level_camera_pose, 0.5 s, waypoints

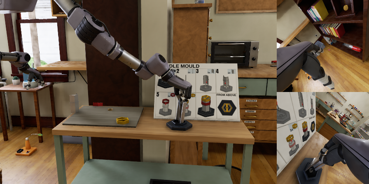R 204 328 1130, 10 99 1, 98 -10 -15, 0, tips 15 40 124, 21 53 126, 5 45 63, -12 43 56, -28 40 51. L -675 349 1629, 0 100 0, -48 0 -88, 96, tips 15 12 123, 26 -105 124, 5 -106 125, -16 -106 122, -40 -102 103. Base. Camera 443, 0 24 97, 100 2 0
R551582532510599501598490485000t500500500i500500500m500500500r500500500l500500500 L331587657500600500452500412096t500500500i500500500m500500500r500500500l500500500 B500500500

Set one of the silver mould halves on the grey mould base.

R550584533510599501598490485000t502507498i499489496
